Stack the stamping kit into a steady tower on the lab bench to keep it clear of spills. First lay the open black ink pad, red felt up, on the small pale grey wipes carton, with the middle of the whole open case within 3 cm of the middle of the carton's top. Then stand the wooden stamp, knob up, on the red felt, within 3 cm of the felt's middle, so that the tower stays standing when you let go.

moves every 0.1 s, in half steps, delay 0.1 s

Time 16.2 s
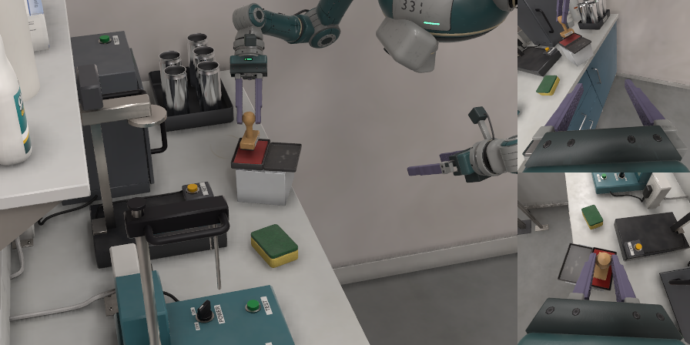C532 R488724663498574433400500503028e531699735 L577724617446550567580506560080e650688615

R503524497502502499500
R502526499
R500520500
R500512500
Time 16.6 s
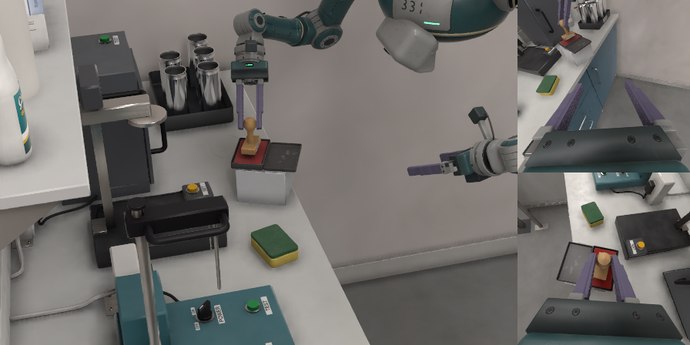C532 R488727663498575434400500503028e532700734 L577724617446550567580506560080e650688615

hold
hold
R500502500500500500524
hold
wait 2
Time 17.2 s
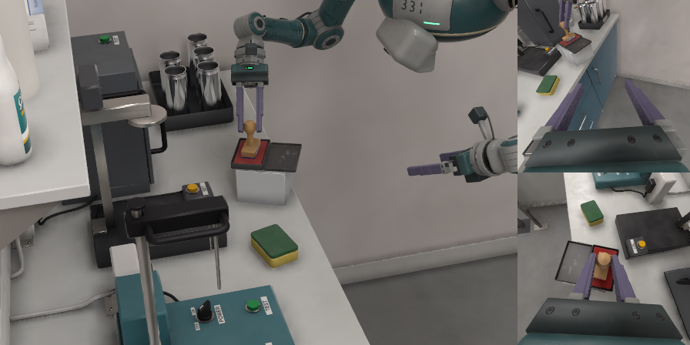C532 R488729663498575433400500503028e533700734 L577724617446550567580506560080e650688615

hold
hold
hold
hold
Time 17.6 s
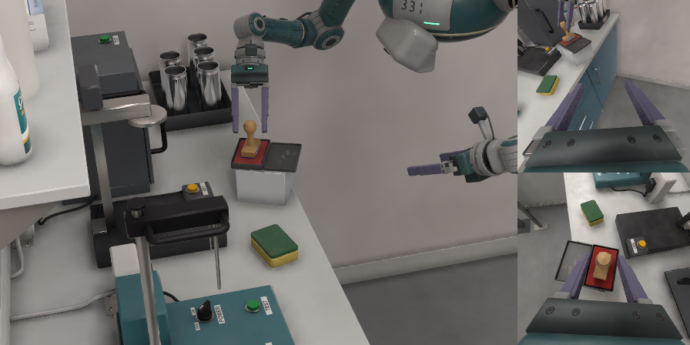C532 R488729663498575433400500503052e533700734 L577724617446550567580506560080e650688615

R499496502
R501484513
R502470530
R502460551
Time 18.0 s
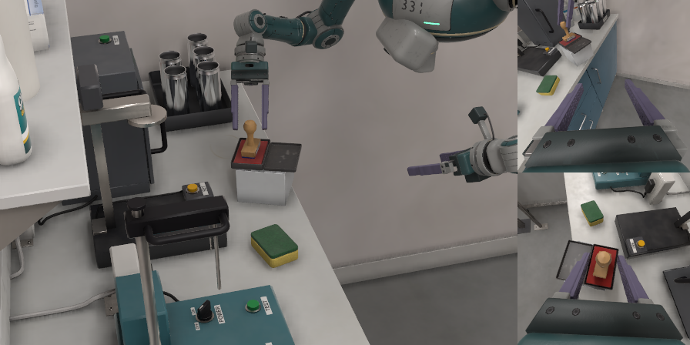C532 R489727665498575433400500503052e533700735 L577724617446550567580506560080e650688615

R502458567
R502466582
R503474586
R504482580
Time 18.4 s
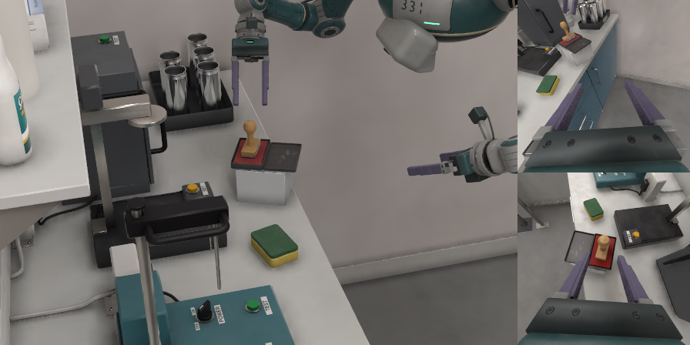C532 R489719679498575433400500504052e535696742 L577724617446550567580506560080e650688615

R502486565
R502492538
hold
hold
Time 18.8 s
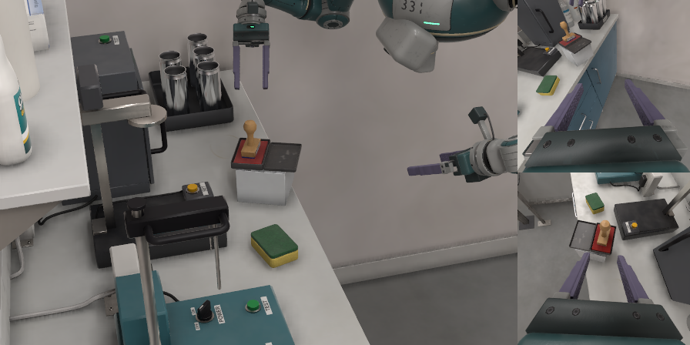C532 R489716690498574433400500503052e539693747 L577724617446550567580506560080e650688615

hold
hold
hold
hold
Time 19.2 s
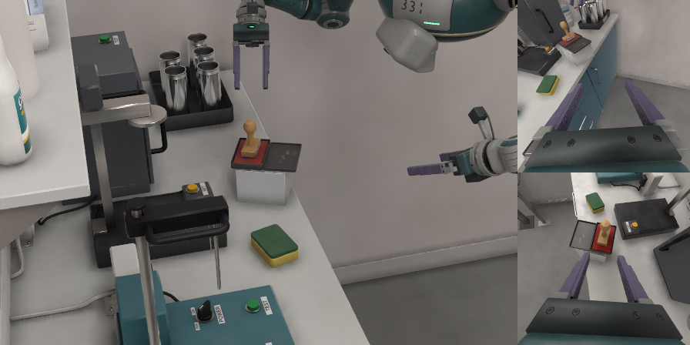C532 R489716690498575433400500503052e539693747 L577724617446550567580506560080e650688615

hold
hold
hold
hold
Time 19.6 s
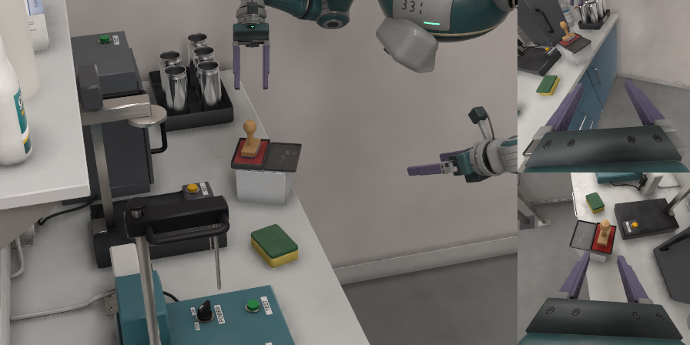C532 R489716690498575433400500503052e539693747 L577724617446550567580506560080e650688615

done
